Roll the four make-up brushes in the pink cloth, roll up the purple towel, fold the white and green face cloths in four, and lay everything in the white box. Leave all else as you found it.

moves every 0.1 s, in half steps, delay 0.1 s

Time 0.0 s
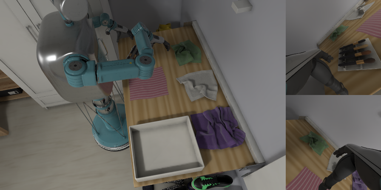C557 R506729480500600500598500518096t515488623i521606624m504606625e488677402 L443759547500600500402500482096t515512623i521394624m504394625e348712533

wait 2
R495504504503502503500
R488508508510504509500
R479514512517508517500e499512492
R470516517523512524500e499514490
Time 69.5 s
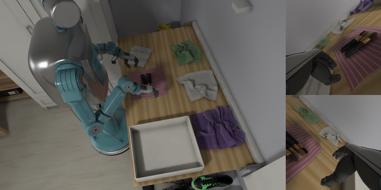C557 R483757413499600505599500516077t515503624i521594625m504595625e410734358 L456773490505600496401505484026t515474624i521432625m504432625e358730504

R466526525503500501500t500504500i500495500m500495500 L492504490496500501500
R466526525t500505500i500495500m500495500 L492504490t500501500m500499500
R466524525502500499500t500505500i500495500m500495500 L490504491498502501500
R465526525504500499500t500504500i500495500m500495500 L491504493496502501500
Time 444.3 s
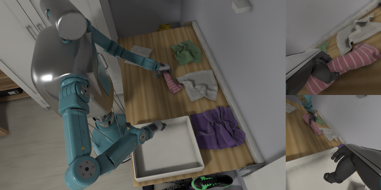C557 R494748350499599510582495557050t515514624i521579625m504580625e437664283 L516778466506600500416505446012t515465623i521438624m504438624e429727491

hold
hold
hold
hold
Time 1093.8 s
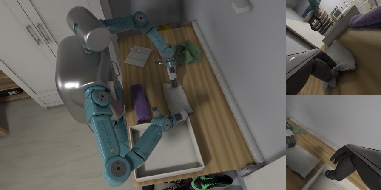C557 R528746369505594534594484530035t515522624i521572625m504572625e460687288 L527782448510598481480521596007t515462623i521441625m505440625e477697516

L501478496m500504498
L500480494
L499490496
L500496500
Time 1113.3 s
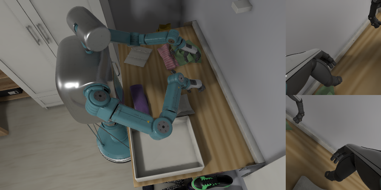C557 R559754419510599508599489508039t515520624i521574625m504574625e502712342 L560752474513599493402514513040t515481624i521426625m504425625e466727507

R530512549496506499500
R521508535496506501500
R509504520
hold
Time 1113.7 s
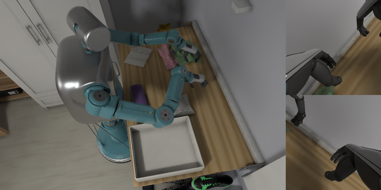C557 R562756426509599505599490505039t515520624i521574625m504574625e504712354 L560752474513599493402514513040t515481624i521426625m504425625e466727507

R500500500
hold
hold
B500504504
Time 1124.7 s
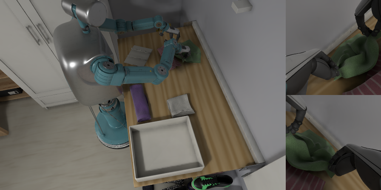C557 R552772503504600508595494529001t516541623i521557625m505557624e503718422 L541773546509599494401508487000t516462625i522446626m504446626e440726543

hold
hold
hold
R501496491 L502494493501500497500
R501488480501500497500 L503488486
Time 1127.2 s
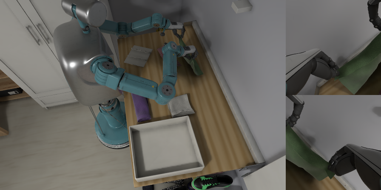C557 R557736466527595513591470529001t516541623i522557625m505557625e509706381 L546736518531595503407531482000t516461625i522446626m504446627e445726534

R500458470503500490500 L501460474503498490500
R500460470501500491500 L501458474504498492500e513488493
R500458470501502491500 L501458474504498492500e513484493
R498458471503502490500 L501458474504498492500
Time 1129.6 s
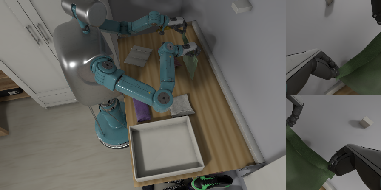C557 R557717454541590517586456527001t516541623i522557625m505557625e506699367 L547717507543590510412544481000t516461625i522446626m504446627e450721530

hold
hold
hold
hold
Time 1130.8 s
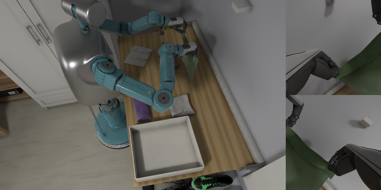C557 R557717454541590517586456527001t516541623i522557625m505557625e506699367 L547717507543590510412544481000t516461625i522446626m504446627e450721530

hold
hold
hold
hold
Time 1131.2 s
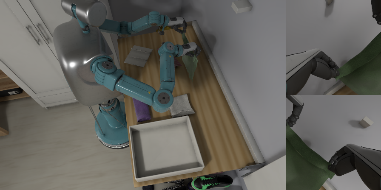C557 R557717454541590517586456527001t516541623i522557625m505557625e506699367 L547717507543590510412544481000t516461625i522446626m504446627e450721530

hold
hold
hold
hold
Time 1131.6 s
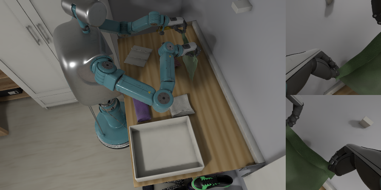C557 R557717454541590517586456527001t516541623i522557625m505557625e506699367 L547717507543590510412544481000t516461625i522446626m504446627e450721530

hold
hold
hold
hold
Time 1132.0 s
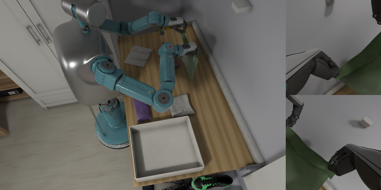C557 R557717454541590517586456527001t516541623i522557625m505557625e506699367 L547717507543590510412544481000t516461625i522446626m504446627e450721530

hold
hold
hold
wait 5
R496478499501488497500 L486478503501500496500e498490524
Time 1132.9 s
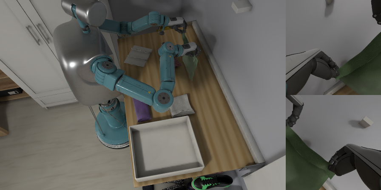C557 R557717454541590517586456527001t516541623i522557625m505557625e506699367 L547717507543590510412544481000t516461625i522446626m504446627e450721530

R490458497502480495500 L472460506500498494500e496486537
R490464497502484495500 L476468504500498494500
L490490501499500498500
hold
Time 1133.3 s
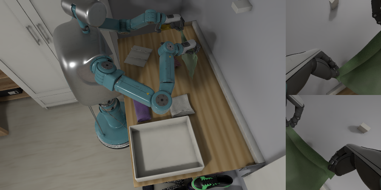C557 R555711454541588522581453534001t516541623i522557625m505557625e504697363 L543712507546588510414547481000t516461625i522446626m504446627e449720534

hold
R500500500
hold
hold
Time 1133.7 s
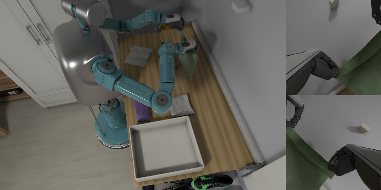C557 R555711454541588522582453534001t516541623i522557625m505557625e504697363 L543712508546588510414547481000t516461625i522446626m504446627e449720535

R502500499
hold
hold
hold
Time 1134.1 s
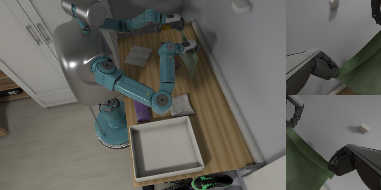C557 R556711454541588522582453534001t516541623i522557625m505557625e505697363 L543712508546588510414547481000t516461625i522446626m504446627e449720534

hold
hold
hold
B498498499
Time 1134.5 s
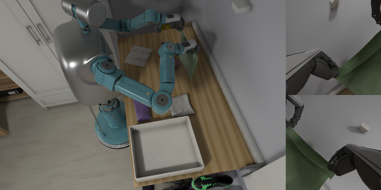C557 R556711454541588522582454534001t516541623i522557625m505557625e504697363 L543712508546588510414547481000t516461625i522446626m504446627e449720534

B490493495
B478485488
B465477482
R497498492 B457472478
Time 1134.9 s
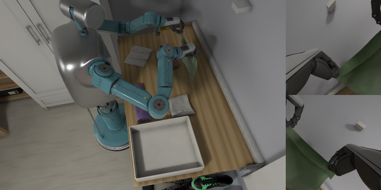C557 R549712436542589520583454531001t516541623i522557625m505557625e496697351 L539712490546588508413547485000t516461625i522446626m504446627e447720524

B453470476
B455470477
B460473480
B469479484
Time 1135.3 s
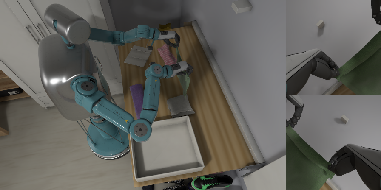C557 R537711409543588518585453526001t516541623i522557625m505558625e477697325 L530711464547588505412547490000t516461625i522446626m504446627e439720501

B481488490
hold
hold
hold
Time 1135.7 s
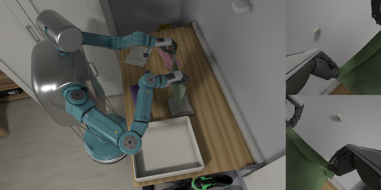C557 R533712402544588517585453525001t516541623i522557625m505558625e471697319 L527712458547588504412547491000t516461625i522446626m504446627e437720495

R499500498
hold
hold
hold
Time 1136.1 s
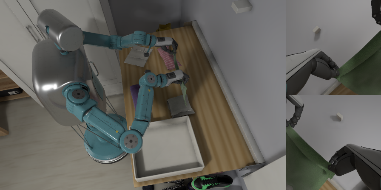C557 R533712403544588517585453524001t516541623i522557625m505558625e472697319 L527712458547588504412547491000t516461625i522446626m504446627e437720495

hold
hold
hold
hold
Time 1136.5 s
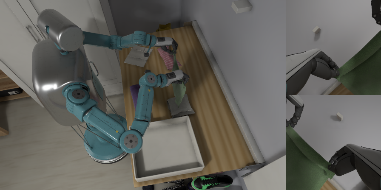C557 R533712402544588517585453524001t516541623i522557625m505558625e472697319 L527712458547588504412547491000t516461625i522446626m504446627e437720495

hold
hold
hold
hold
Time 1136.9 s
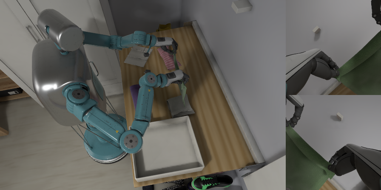C557 R533712402543588517585453524001t516541623i522557625m505558625e472697319 L527712458547588504412547491000t516461625i522446626m504446627e437720495

hold
hold
hold
hold
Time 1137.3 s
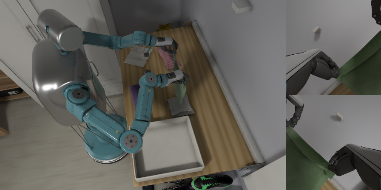C557 R533712402543588517585453524001t516541623i522557625m505558625e472697319 L527712458547588504412547491000t516461625i522446626m504446627e437720495

hold
hold
hold
hold
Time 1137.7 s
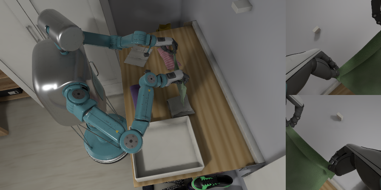C557 R533712402543588517585453524001t516541623i522557625m505558625e472697319 L527712458547588504412547491000t516461625i522446626m504446627e437720495

hold
hold
hold
hold
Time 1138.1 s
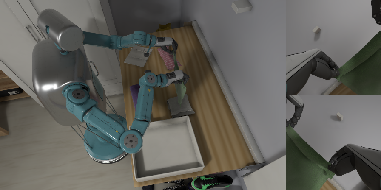C557 R533712402543588517585453524001t516541623i522557625m505558625e472697319 L527712458547588504412547491000t516461625i522446626m504446627e437720495

hold
hold
hold
hold
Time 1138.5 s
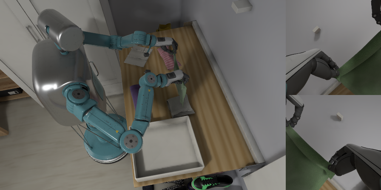C557 R533712402543588517585453524001t516541623i522557625m505558625e472697319 L527712458547588504412547491000t516461625i522446626m504446627e437720495

hold
hold
hold
hold
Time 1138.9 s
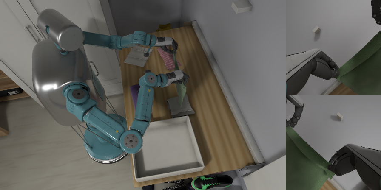C557 R533712402543588517585453524001t516541623i522557625m505558625e472697319 L527712458547588504412547491000t516461625i522446626m504446627e437720495

hold
hold
hold
hold
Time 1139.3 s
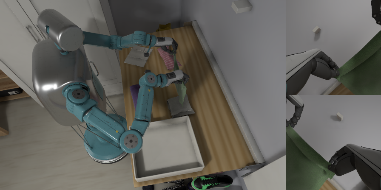C557 R533712402543588517585453524001t516541623i522557625m505558625e472697319 L527712458547588504412547491000t516461625i522446626m504446627e437720495

hold
hold
hold
hold
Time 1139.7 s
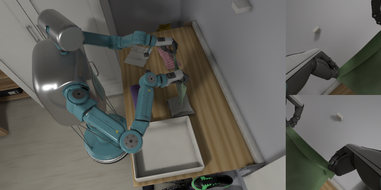C557 R533712402543588517585453524001t516541623i522557625m505558625e472697319 L527712458547588504412547491000t516461625i522446626m504446627e437720495

hold
hold
hold
hold
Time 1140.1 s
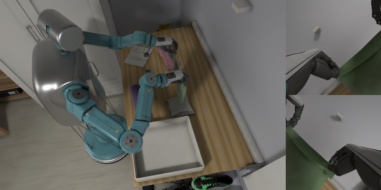C557 R533712402543588517585453524001t516541623i522557625m505558625e472697319 L527712458547588504412547491000t516461625i522446626m504446627e437720495

hold
hold
hold
hold
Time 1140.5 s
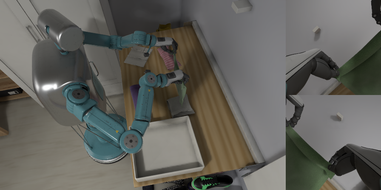C557 R533712402543588517585453524001t516541623i522557625m505558625e472697319 L527712458547588504412547491000t516461625i522446626m504446627e437720495

hold
hold
hold
hold
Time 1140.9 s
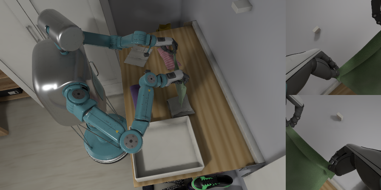C557 R533712402543588517585453524001t516541623i522557625m505558625e472697319 L527712458547588504412547491000t516461625i522446626m504446627e437720495

hold
hold
hold
R496500508 L496500508
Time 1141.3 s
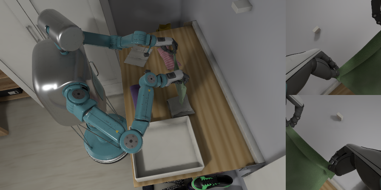C557 R533712402543588517585454524001t516541623i522557625m505558625e472697319 L527712458547588504412547491000t516461625i522446626m504446627e437720495

R493500517500498500500 L492500518e494496525
R489500527500496500500 L485500529e491490541
R487498534500494500500 L481500536e488494543
R484500538 L479500537501498502500e485502535
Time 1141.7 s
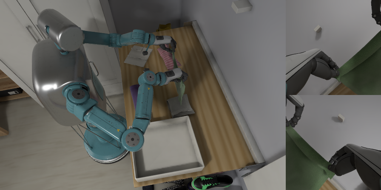C557 R531712407543588518585454527001t516541623i522557625m505558625e474697322 L525712463547588504412547491000t516461625i522446626m504446627e435719502

R484500538498496501500 L479502537
R486500537499496503500 L481502536499500503500
R485500535499496503500 L481502536499500503500
R485502535501496502500 L481500536e483512519
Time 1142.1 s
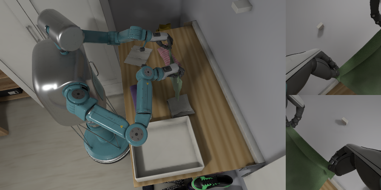C557 R528712415541589518584455529001t516541623i522557625m505558625e477699328 L520712470546589504412546491000t516461625i522446626m504446627e432720508

R485502535501494502500 L481500535501500504500e483512517
R487502534 L481500535
R486500533499496503500 L481502535499500504500
R485504535497496503500 L479506535499498504500
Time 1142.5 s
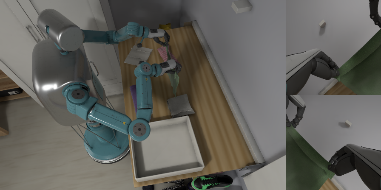C557 R525712422539590520584456532001t516541623i522557625m505557625e479700334 L516712477544590505411544491000t516461625i522446626m504446627e428722512

R484508538498496505500 L479508535500498506500
R484514538498496507500 L479514537498500507500
R486520537496496508500 L479520537499500509500
R488524532496496508500e508502529 L482524532500500511500
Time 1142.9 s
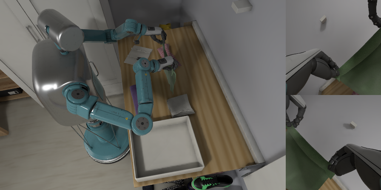C557 R521715430535592519585461535001t516541623i522557625m505557625e482701341 L512715485539592504409540490000t516461625i522446626m504446627e423723517

R488526526497498510500 L483528525500500511500
R493530515497498510500 L488530513500500511500
R494534506495498510500 L491532505499500509500
R496538501495500510500 L494538500499500509500
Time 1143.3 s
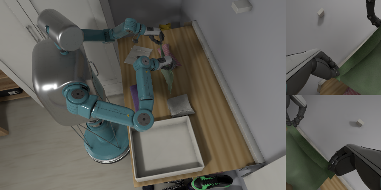C557 R519722434527595516587469538001t517541623i522557625m505557625e482703345 L508722488532595503406532490000t516461625i522446626m504446627e420725519

R496540499496500508500 L494542500500500511500
R493538498496500508500 L491540499499500509500
R488534496 L486532497498500507500
R477528495498500505500 L477528495499500504500
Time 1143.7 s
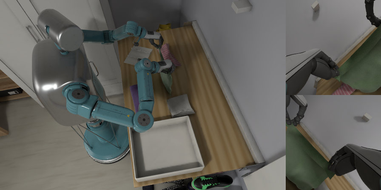C557 R517730433523596514588473538001t517541623i522557625m505557625e481706345 L506730488526596503404526490000t516461625i522446626m504446627e418727519

R468526494 L471524496499500504500
R464524496499500503500 L468524494
R464524494499500503500e495508493 L468524494499500504500
R466526495498500505500 L468528494
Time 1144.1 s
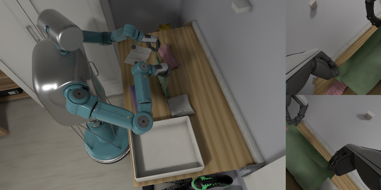C557 R509735432521597513589476539001t517541623i522557625m505557625e480709344 L499735487524597502403524490000t516462625i522446626m504446627e413731520

R471528496 L471528496499500504500e476510509
R473530495498498505500 L473530497499500504500e477508508
R473532495498500505500 L475530496500500506500
R475532494498500505500 L476532494500500506500
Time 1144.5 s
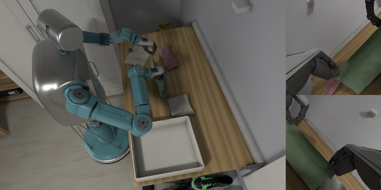C557 R504741431518598512590479539001t517541623i522557625m505557625e479711343 L494741486521598502403521490000t516462625i522446626m504446627e408733521

R475532496498500505500 L477532495500500506500
R475532496498500505500 L475532496499500504500
R473532497498500505500 L475532496498500505500
R475532496498500505500 L475532496498500505500
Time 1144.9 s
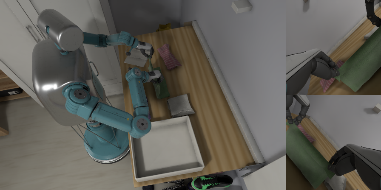C557 R498748430514599510590483540001t517541623i522557625m505557625e477715343 L488748485517599501402517489000t516462625i522446626m504446627e403736521

R475530496498500505500 L477532495500500506500
R475532496498500505500 L477532495500500506500
R475532496498498505500 L477530495499500504500
R475532496498498505500 L475532496499500504500
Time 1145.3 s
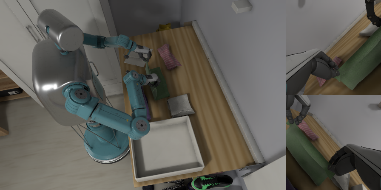C557 R494754429511599509591487540001t517541623i522557625m505557625e475718342 L484754484514599501402514489000t516462625i522446626m504446627e399738521

R477532495499500504500 L477532495499500504500
R482528496499500504500e493508498 L482528498499500504500
R486518497499500503500e497502499 L487518498499500504500
R493508498 L493510498
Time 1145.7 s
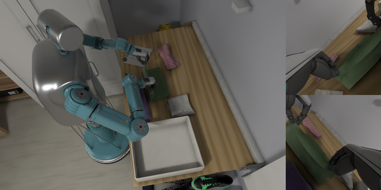C557 R489760428508599508591489540001t517541623i522557625m505557625e473720342 L480760483510599501401510489000t516462625i522446626m504446627e395739521

hold
R500502500
hold
hold
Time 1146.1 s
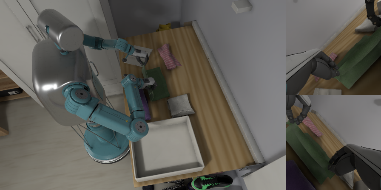C557 R489760428508599508591490540001t517541623i522557625m505557625e473720342 L479760483510599501401510489000t516462625i522446626m504446627e395739521

hold
hold
R501498502 L499498504
hold
